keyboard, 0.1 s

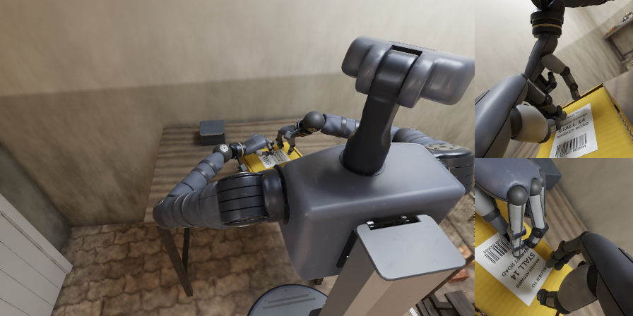R 171 766 857, -1 100 1, -57 -2 82, 35, tips 17 20 125, 23 67 125, 6 73 126, -9 41 66, -21 39 59. L 109 761 829, 59 75 30, -66 67 -34, 0, tips 15 -44 123, 25 -49 125, 5 -50 125, -10 -41 62, -22 -40 56. Base. Camera 873, -3 69 73, 100 4 0

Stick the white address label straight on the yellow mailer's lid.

R> d8 r9 w2 x4 middle 0 -1 0 L> a9 r8 s5 z25 thumb 0 5 0 index 0 -5 1 middle 0 -4 0
